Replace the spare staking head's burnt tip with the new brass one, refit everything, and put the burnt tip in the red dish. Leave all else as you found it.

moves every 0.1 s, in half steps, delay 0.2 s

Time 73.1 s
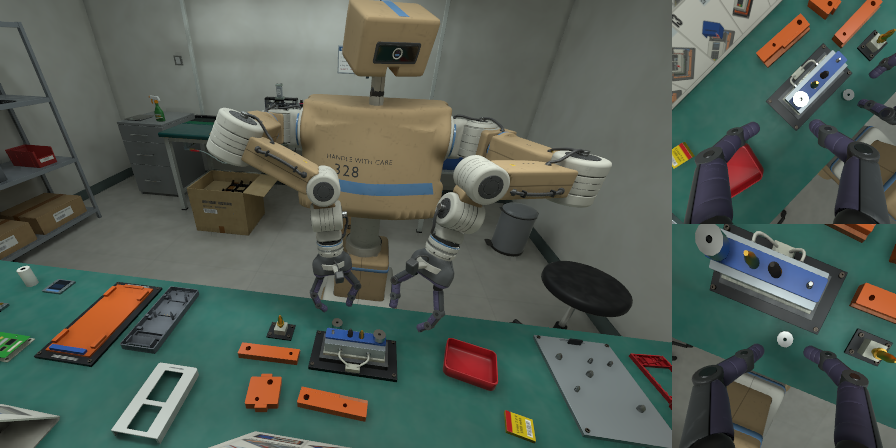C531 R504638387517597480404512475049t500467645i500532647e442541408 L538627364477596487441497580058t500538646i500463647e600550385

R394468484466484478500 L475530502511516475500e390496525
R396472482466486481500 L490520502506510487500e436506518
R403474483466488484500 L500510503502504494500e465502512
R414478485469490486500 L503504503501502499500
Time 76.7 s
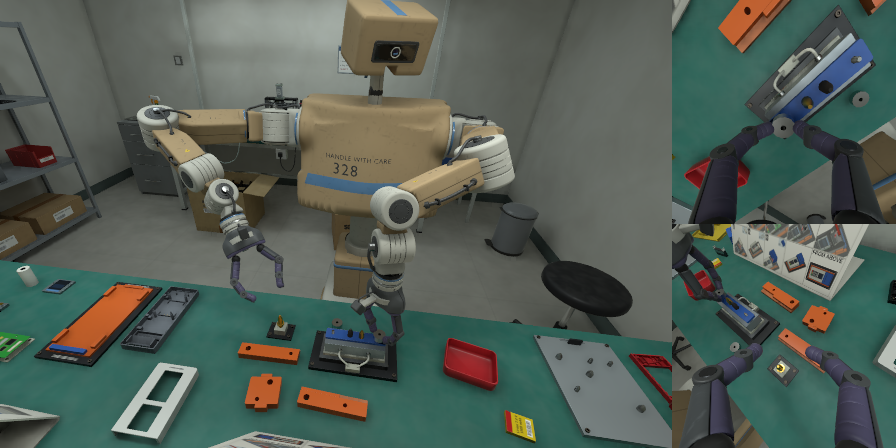C531 R466624379548570447416519449050t500467646i500533646e393553449 L530641364500600500421500562021t500518645i500481645e574551389

L503496503499380501500e499498501
L506496502500380500500
L506496502500378500500e497506500
L504496504500380500500e496494502
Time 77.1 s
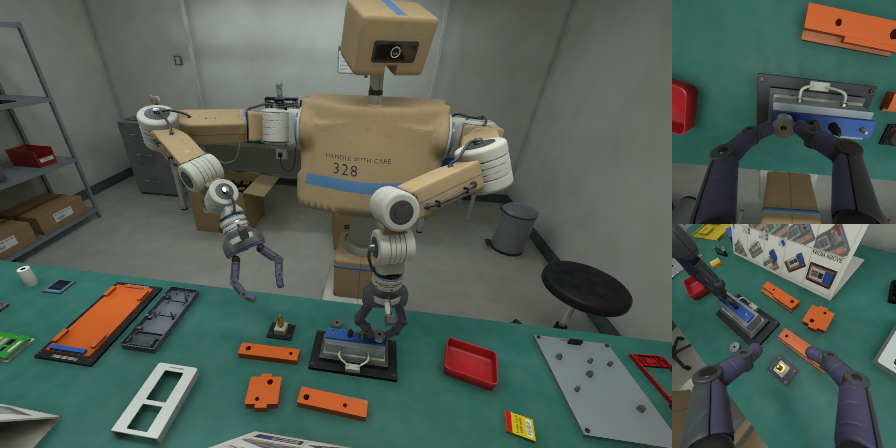C531 R466623379548570447416519449050t500467646i500533646e393553449 L530641364500600500403500476021t500519645i500482645e575552389

L504496504500378500500e495492503
L504496504500380500500
L504496504500378500500e495504503
L504498504500378500500e493498502
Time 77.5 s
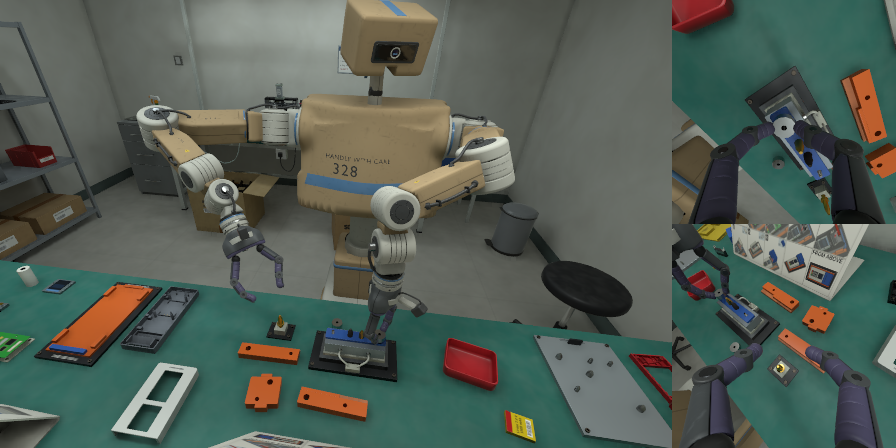C531 R466623379548570447416518449050t500467646i500533646e393553449 L530641364500600500457499409021t500519645i500482645e575552389

L504496504501378499500e489498504
L506496505503378500500e494504500
L506496505500380500500e497506500
L506498505500378500500e496500502
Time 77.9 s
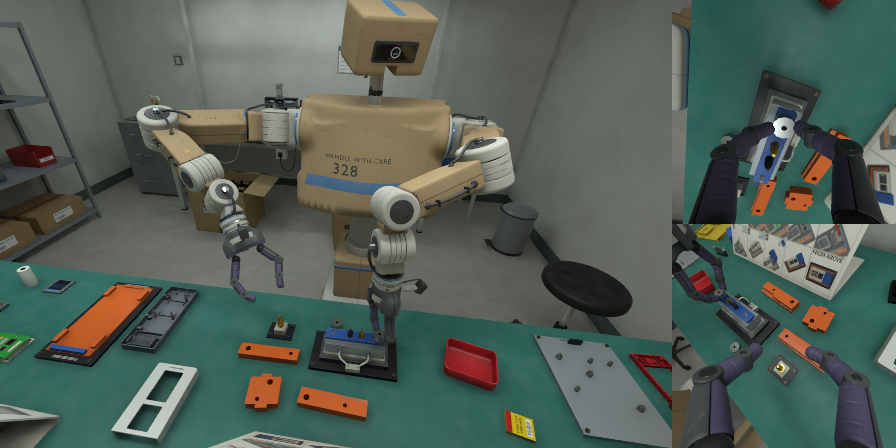C531 R466624379548570447416518449050t500467646i500533646e393553449 L530641364500600500545500410021t500519645i500482645e574551389

L506496505500380500500e495498503
L503496505500378500500e492500503
L503496505501378501500e496502502
L503496505501382501500e496502499
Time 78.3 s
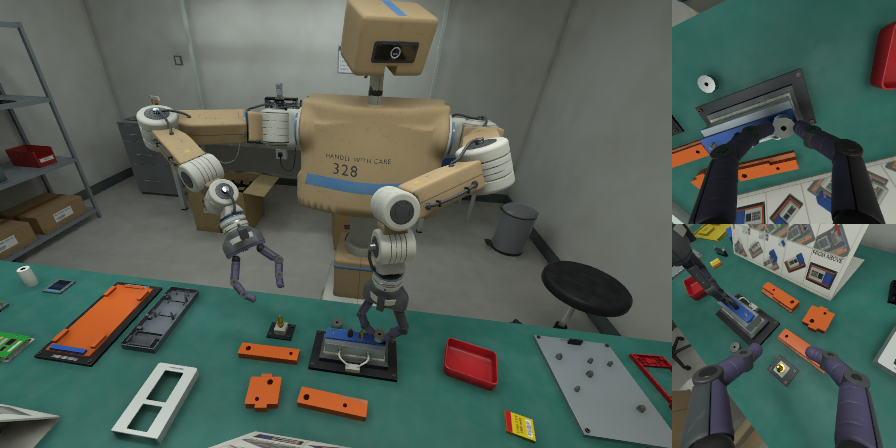C531 R466624379548570447416518449050t500467646i500533646e393553449 L530641364500600499598500479021t500518645i500482645e574551389

L503496505500378500500e493502502
L503496505500378500500e495504503
L503496505500382500500
L503498505501420501500
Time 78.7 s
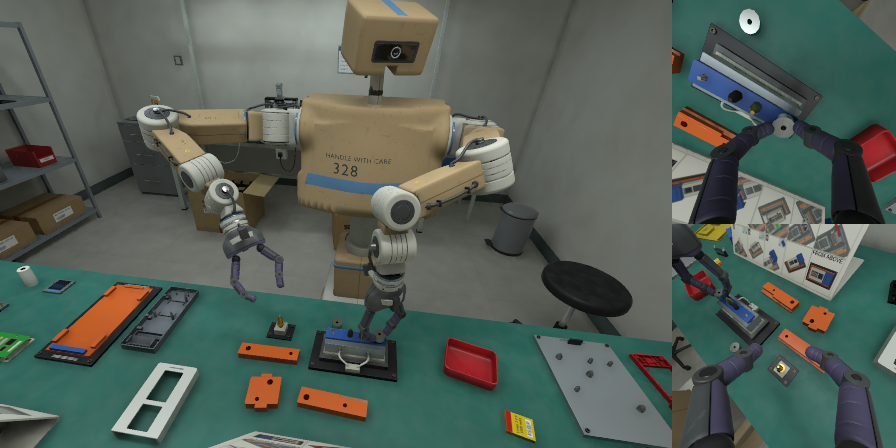C531 R466624379548570447416518449050t500467646i500533646e393553449 L530641364500600499577500563021t500518645i500481646e574551389

L502496504501468501500
hold
hold
L502492504t500483493i500525489e494492500
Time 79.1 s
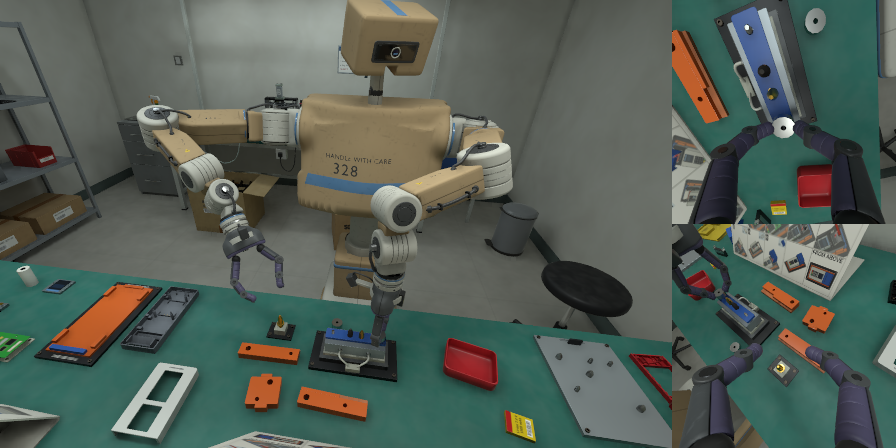C531 R466624379548570447416518449050t500467646i500533646e393553449 L530641364500600500540500592021t500518645i500481646e575553389

L502490504500508500500t500497499i500505499e492482503
L502490504500550500500t500502500i500499500e490474505
L502490504499594501500t500503500i500498500
L503494503499616501500i500499499
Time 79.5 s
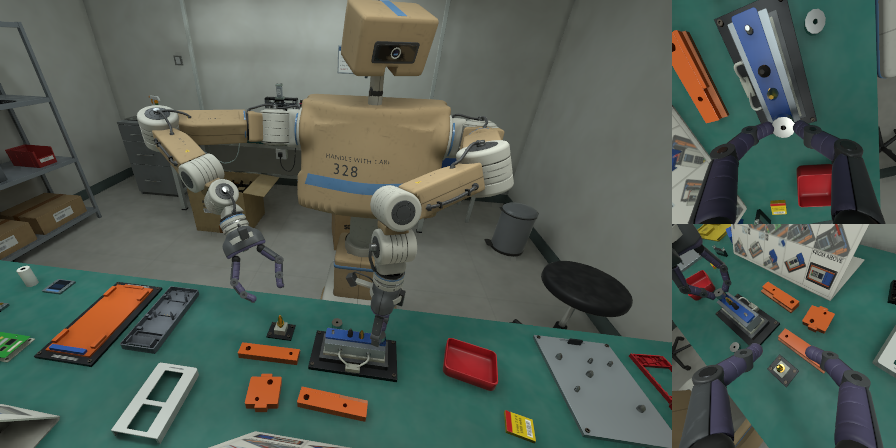C531 R466623379548570447416519449050t500467646i500533646e393553449 L530640364500600500546500589024t500520645i500480647e574550389

L504498501500618500500
L503498503500622500500
L503496503500622500500
L503496503500622500500t500501500i500499500e493488505
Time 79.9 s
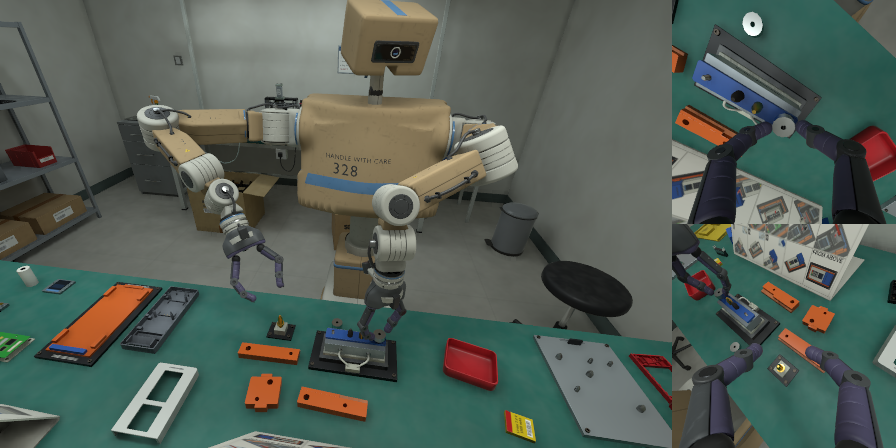C531 R466623379548570447416518449050t500467646i500533646e393553449 L530640365500600500597500525028t500522645i500478646e573545390

L503498503500622500500e497502500
L503498503500622500500t500502501i500498501e497504500
L504498501500620500500e497504500
L503498503500622500500e497504500
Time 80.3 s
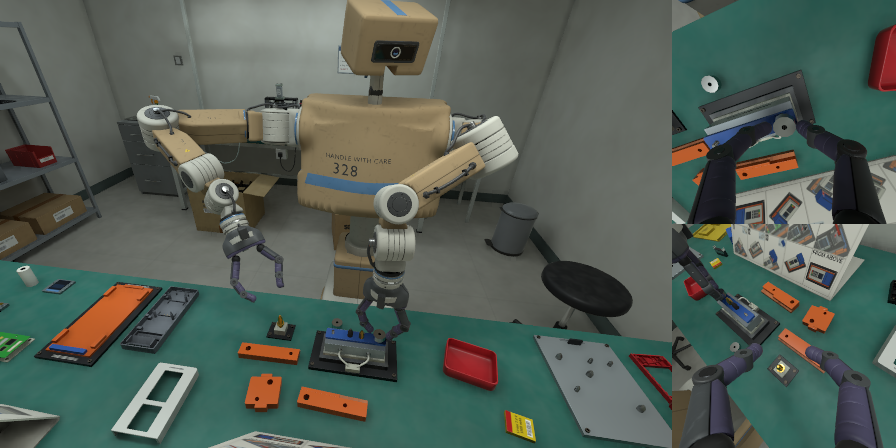C531 R466623379548570447416519449050t500467646i500533646e393553449 L530640365500600500580500439029t500523645i500478646e573544391

L503498503500620500500e497504500
L503498503499622501500e492502503
L501496501499622501500e496500502
L503496503500620500500e497504500
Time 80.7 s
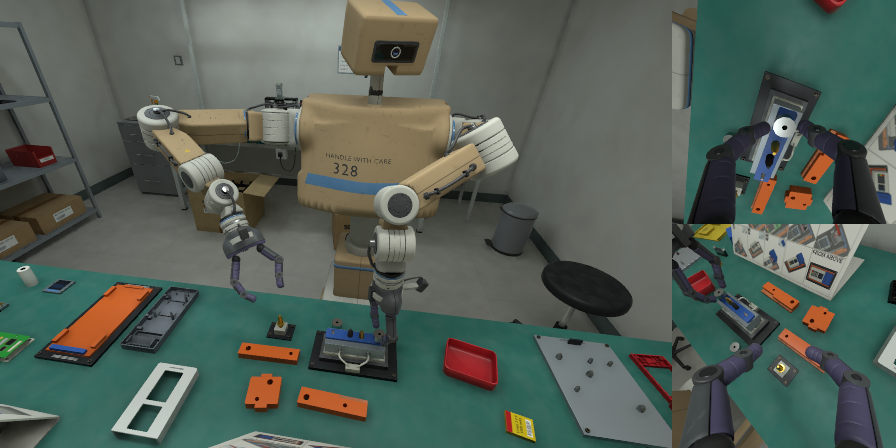C531 R466624379548570447416518449050t500467646i500533646e393553449 L530640364500600500502500400032t500524646i500476647e573544391

L503498503500622500500e497504500
L503498503499620501500e496502502
L501498501499622501500e496500502
L503496503499622499500e493504502
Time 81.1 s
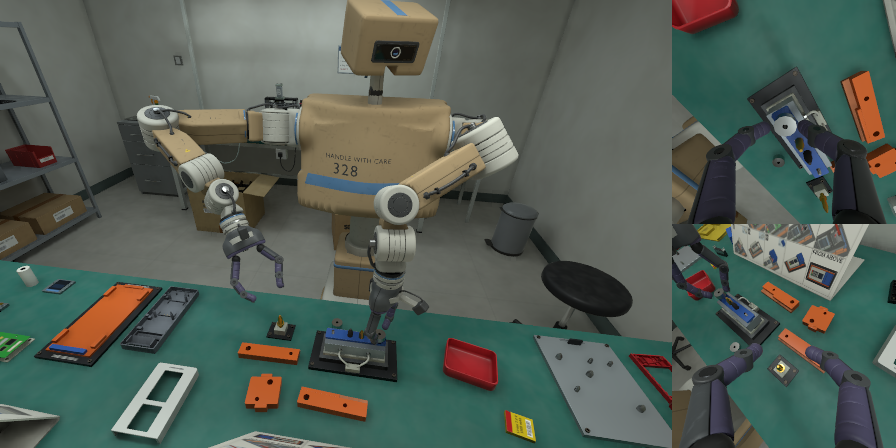C531 R466624379548570447416518449050t500467646i500533646e393553449 L530640365500600500423500436032t500524646i500476647e573543391

L503496503499620499500
L503498503500618500500e497504500
L503496503500618500500e499508499
L503498503500620500500e497504500
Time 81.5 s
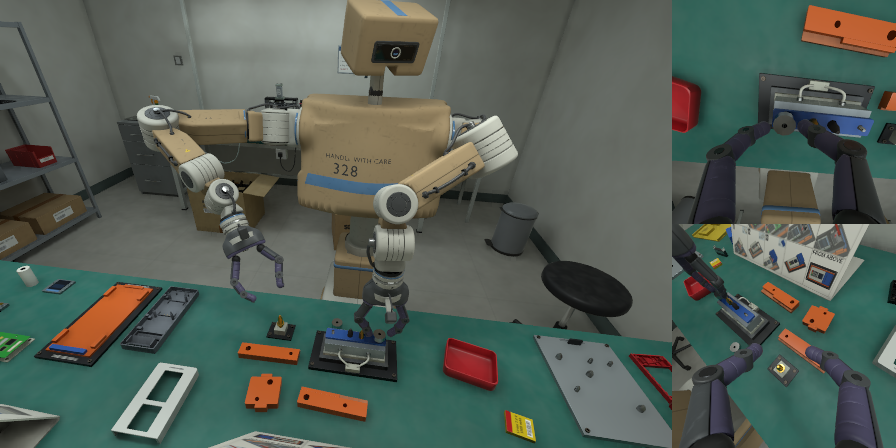C531 R466624379548570447416518449050t500467646i500533646e393553449 L530640364501600500402501521032t500524646i500476647e572543391

L501498501500616500500
L501498501500572500500
L503496503
hold
